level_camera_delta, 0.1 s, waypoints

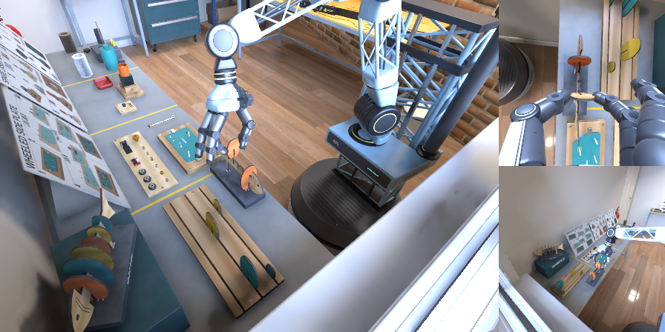R -36 527 611, 11 92 -38, -79 -15 -59, 37, tips 0 -32 175, 30 94 176, 0 29 177, -30 97 176. Camera 1439, 2 71 71, 100 -2 0

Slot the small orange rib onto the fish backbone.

R500502500500500500486t500519494m500473491r500499500
